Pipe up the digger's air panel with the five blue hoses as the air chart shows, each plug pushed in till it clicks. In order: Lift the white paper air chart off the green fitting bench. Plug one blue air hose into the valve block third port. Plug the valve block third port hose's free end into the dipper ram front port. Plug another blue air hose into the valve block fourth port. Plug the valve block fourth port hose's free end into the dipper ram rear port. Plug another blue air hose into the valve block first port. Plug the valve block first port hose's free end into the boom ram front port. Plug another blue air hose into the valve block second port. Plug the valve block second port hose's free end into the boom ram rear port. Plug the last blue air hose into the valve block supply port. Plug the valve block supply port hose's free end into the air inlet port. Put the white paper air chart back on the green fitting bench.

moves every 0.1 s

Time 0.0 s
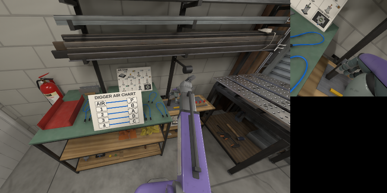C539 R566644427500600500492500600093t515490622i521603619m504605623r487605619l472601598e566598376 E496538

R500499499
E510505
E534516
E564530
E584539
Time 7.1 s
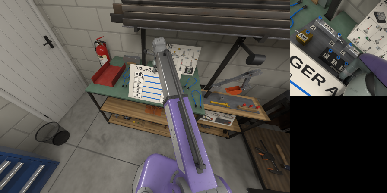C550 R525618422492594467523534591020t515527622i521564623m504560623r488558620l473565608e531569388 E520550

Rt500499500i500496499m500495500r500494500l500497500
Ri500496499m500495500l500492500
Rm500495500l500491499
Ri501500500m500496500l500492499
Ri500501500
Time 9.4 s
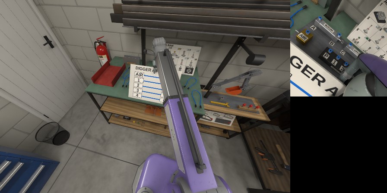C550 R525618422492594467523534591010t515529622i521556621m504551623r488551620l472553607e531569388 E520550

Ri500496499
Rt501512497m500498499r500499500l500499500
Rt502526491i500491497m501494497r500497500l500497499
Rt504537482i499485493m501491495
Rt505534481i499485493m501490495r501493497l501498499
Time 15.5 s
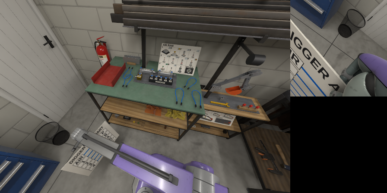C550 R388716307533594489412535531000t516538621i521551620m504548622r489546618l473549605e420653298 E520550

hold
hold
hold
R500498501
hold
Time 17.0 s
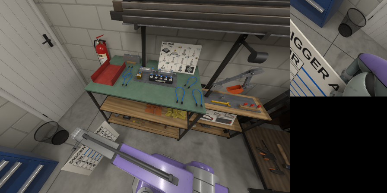C549 R383717308533594489412535532000t516538621i521551620m504548622r488546618l473549605e415654298 E520550

R500519500e498522500
R501522500e499524501
R501524500e499525502
R501524500e499526501
R500522500e499524501
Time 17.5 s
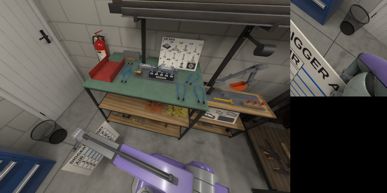C551 R384723301533594489412535531000t516538621i521551620m504548622r488546618l473549605e416660292 E520550

R501516500e499518501
R501515500e500518501
R501517500e500520501
R500517501e498520501
R500519500r500499500e499522501
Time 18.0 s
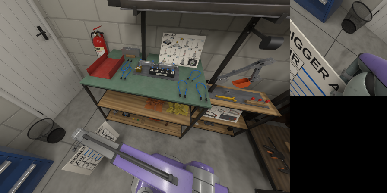C550 R382724303533594489412535532000t516538621i521551620m504548622r488546618l473549605e414661294 E520550

R501521500e499523501
R501521500e499523500
R500519500e499522501
R500519500e499522501
R501521500e499523501
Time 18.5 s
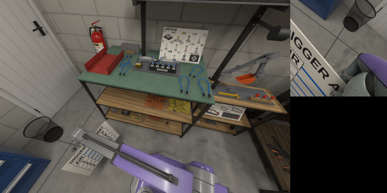C549 R383718307533594489412535532000t516538621i521551620m504548622r488546618l473549605e415655297 E520550

R501522500e500524501
R500519500e499521501
R500515500e499518500
R501516500e499518501
R501517500e500520501
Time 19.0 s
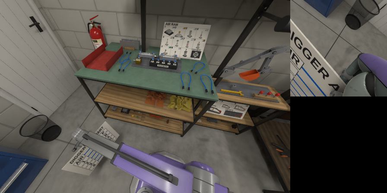C550 R383720305533594489412535532000t516538621i521551620m504548622r488546618l473549605e415657295 E520550

R500519500e499522500
R500521500e499523501
R500518500e499520502
R500517501e499520501
R501519500e499521500
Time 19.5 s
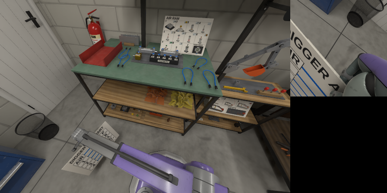C550 R384718302533594489412535532000t516538621i521551620m504548622r488546618l473549605e416654293 E520550

R501520500e500522501
R500518500e499521500
R500518500e499521500
R500520500e499522501
R500518500e499521500
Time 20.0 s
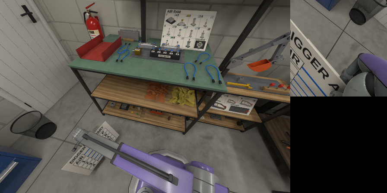C551 R382718306533594489412535531000t516538621i521551620m504548622r488546618l473549605e414655297 E520550

R500518500e500521501
R501517500e500520500
R501518500e500520501
R500516500e499519500
R500518500e499521501
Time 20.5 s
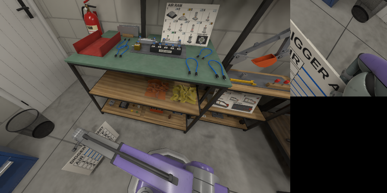C550 R382721304533594489412535532000t516538621i521551620m504548622r488546618l473549605e414658295 E520550

R500520500e499523500
R500518501e499521501
R500514501e499517501
R500511500e500514501
R500508500e500511501
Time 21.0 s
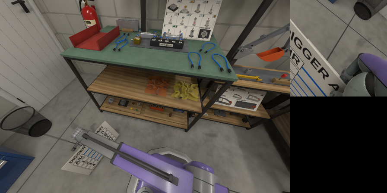C550 R381716301533594489412535531000t516538621i521551620m504548622r488546618l473549605e413653292 E520550

R500505500
hold
hold
R500500500
R501502500
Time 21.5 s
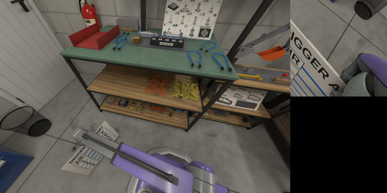C550 R380722306533594489412535532000t516538621i521551620m504548622r488546618l473549605e412659297 E520550

R501504500
R500505500
R500505500i499483492m501485490
R500504500
R501504500500500501500
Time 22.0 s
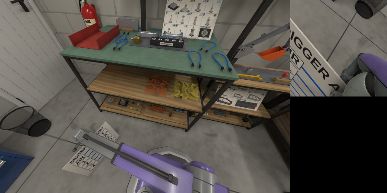C550 R380725306533594489412535532000t516538621i520551620m504548622r488546618l473549605e412661297 E520550

R501504500
R500504500
R500504500
R500505500
R501498500
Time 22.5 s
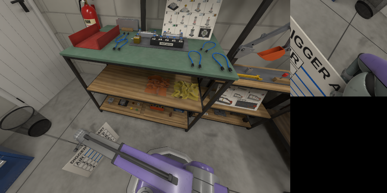C550 R380727306532594489411534532000t515538621i520551620m505548622r488546618l473549605e412664297 E520550

hold
hold
R500498500
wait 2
R498499501
R496500502
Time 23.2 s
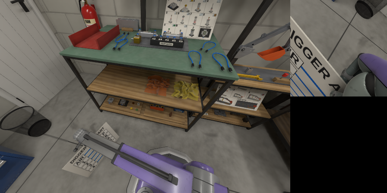C550 R380727306532594489411534532000t515538621i520551620m505548622r488546618l473549605e412663297 E520550

R493501504
R490501506
R488502507500500500500
R486503507
R486505508
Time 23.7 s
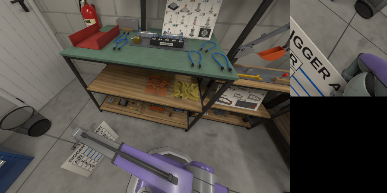C550 R373729309533594488412535531000t515538621i520551620m505548622r488547619l473549605e406665300 E520550

R486505508
R488505507
R490504505t500532481i499484492m501484490r501497498
R493502504
R495501502
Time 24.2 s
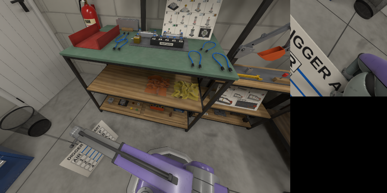C550 R368732313533594488412535531000t515538621i522552620m504549622r488547619l473549605e400668303 E520550

R498500501i498485493
hold
hold
Rt499517492i499492497m501491495r500498499
Rt500499500i501500500m500499500r500499500
Rm499500500r500501500l500501500
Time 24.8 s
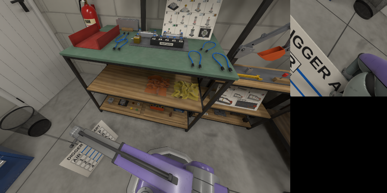C550 R367732313532594489412534531000t516537621i522553620m506550623r488548619l473549605e399668304 E520550

Rt499500500i500501500m498501500
Rt499500499m499501499r500502500l500502500
R500500500499500500500i499501500m500501499l500502501
Rt500496500i500504501m500506500r500505500l499505501
Rt500493501i500509502m500512500r500515502l499511502
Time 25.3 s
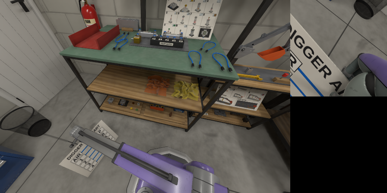C550 R367732313533594488412535531007t515534621i522557621m505555623r488553619l472553606e399668304 E520550

Rt500490501i500514502m499516500r500515501l499513501
Rt500489501i499516501r500515500l500513501
Rt500489500m500511500r500508499l501515500
Rt500489500i499509500m500510500r500512499l501512500
Rt500493500i500504500m500508500l501508499
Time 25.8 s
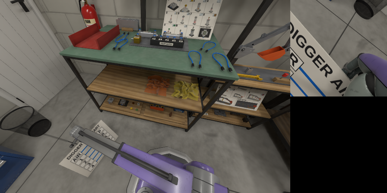C550 R367732313533594488412535531043t515518622i521577623m504575623r488574619l472575608e399668304 E520550

Rt500497500l500506499
hold
Rt500501500
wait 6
R500497500
R499494501
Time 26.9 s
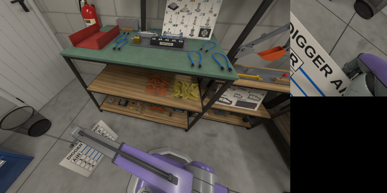C550 R367732313533594488412535531045t515518622i521577623m504578623r488578619l472580607e399668304 E520550

R497489501
R495483502
R493477503
R491473503
R490472503
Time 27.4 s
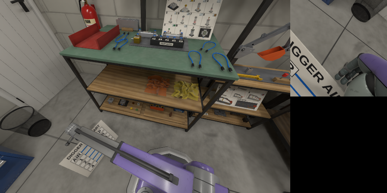C550 R364722314532594488412535531045t515518622i521577623m504578623r488578619l472580607e396659305 E520550

R492475503
R494480503
R497487502
R498493501
hold
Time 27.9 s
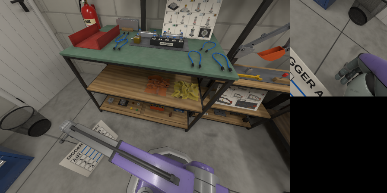C550 R361713315533594488412535531045t515518622i521577623m504578623r488578619l472580607e393652306 E520550

hold
hold
R501498500
R501494500e499496499
R500489500e499491500
R500485500e499487500
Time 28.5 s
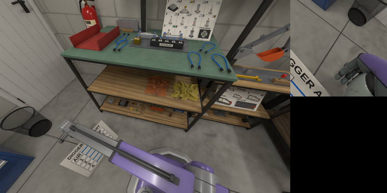C550 R362706310533594488411535531045t515518622i521577623m504578623r488578619l472580607e395646301 E520550

R500481500e499484499
R501478500e500480500
R501472500e500475500
R500472500e499475500
R500475500e499477500
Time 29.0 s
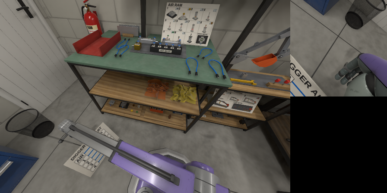C550 R363707314532594488412535532045t515518622i521577623m504578623r488578619l472580607e395647304 E520550

R501478500e499480500
R501481500e499483500
R500483500e499485500
R500481500e499483500
R501477500e499479500
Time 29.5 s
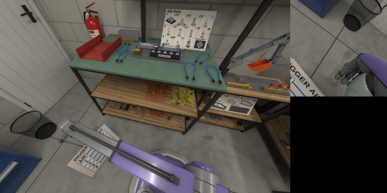C550 R358705313533594488412535531045t515518622i521577623m504578623r488578619l472580607e391645305 E520550

R501479500e499481500
R500483500e499485500
R500479500e499481500
R501476500e499478500
R501478500e499480500
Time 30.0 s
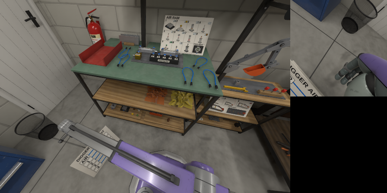C550 R365703311533594488412535531045t515518622i521577623m504578623r488578619l472580607e398643302 E520550

R500479500e499481500
R500479500e499481500
R501478500e499480500
R501480501e499482500
R501479501e499481500
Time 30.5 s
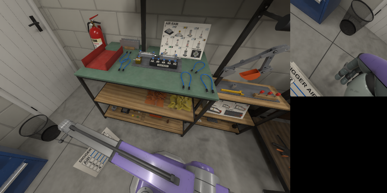C550 R363708312533594488412535531045t515518622i521577623m504578623r488578619l472580607e396648303 E520550

R500476500e499478500
R500475500e499477500
R501477500e499479500
R501482500e499483500
R500487500e499489500
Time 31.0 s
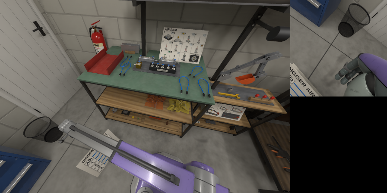C549 R364706316533594488412535532045t515518622i521577623m504578623r488578619l472580607e396645307 E520550

R500491500
hold
hold
hold
hold
hold
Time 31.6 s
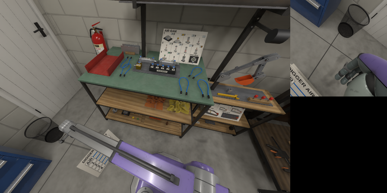C550 R359709314533594488412535532045t515518622i521577623m504578623r488578619l472580607e392647304 E520550

B501498500
B504492501
B509483503
B513475505
B517468506
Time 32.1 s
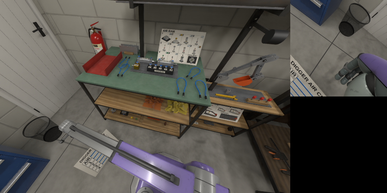C551 R366712311533594488411535530045t515518622i521577623m504578623r488578619l472580607e397650303 E520550

B521461507
B524454508
B527449508
B529445509
B531442510
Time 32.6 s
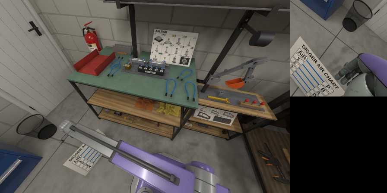C550 R369707312533594488411535530045t515518622i521577623m504578623r488578619l472580607e399646304 E520550

B532440511
B532439511
B532440510
B531442510
B530443510
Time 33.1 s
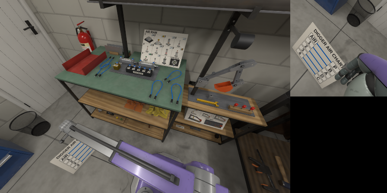C550 R358710318532594488412535532045t515518622i521577623m504578623r488578619l472580607e387648309 E520550

B527448509
B524453508
B522458507
B519465506
B514473505
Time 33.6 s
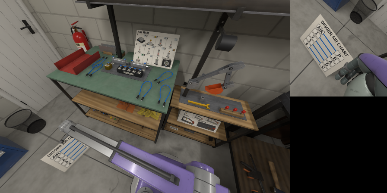C549 R362710320532594487412535532045t515518622i521577623m504578623r488578619l472580607e393649311 E520550

B510481503
B506489502
hold
hold
hold
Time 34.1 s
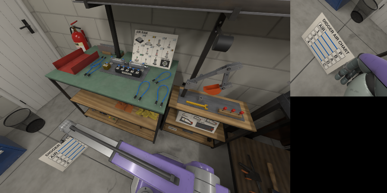C551 R365711314533594488412535531045t515518622i521577623m504578623r488578619l472580607e397649305 E520550

hold
Ri500501500
Rt500495501i499506500m500493498r500497500
Rt500486502i497515499m500482491r500482495l502490501
Rt500480501i495521496m501468477r501465481l505471494
Rt500479499i496519495m502468470r503461465l507460479
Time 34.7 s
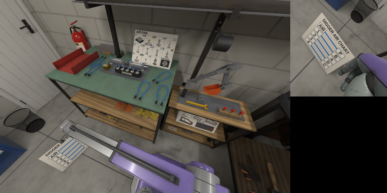C551 R365710314533594488412535531057t515501623i517596621m505551607r490550607l476559605e397649305 E520550

Rt500485498m502479475r501473466l506467468
Rt500492499m501491487r502489480l504483473
Rm501497494r501498496l503494486
Rr501499497l502499494
R502497501t500504500i500498501l502499495
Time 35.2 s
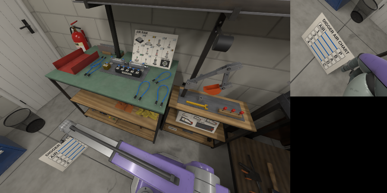C551 R365710314533594488412535531065t515490622i516603619m506536587r491532580l481533574e397649305 E520550

R505491502499501501500t500507500i499494502
R510481503t500510500i499492502
R517469504498502501500t499510500i499490503
R524459506497504502500t500510496i500491499
R530452507496504503500t500511489i500491494
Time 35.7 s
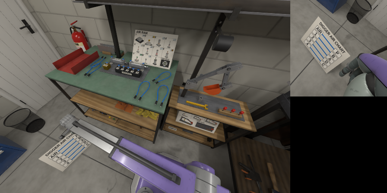C551 R373695316529594483412533534043t515506620i515590621m507536587r491531578l481532571e405638307 E520550

R534450508495504503500t500510488i500491489
R536453511496504503500t501508489i501491486
R540456517496504503500t501508493i501491490
R543462523497503503500t501509494i501490494
R545466528497502503500t501510496i501490498
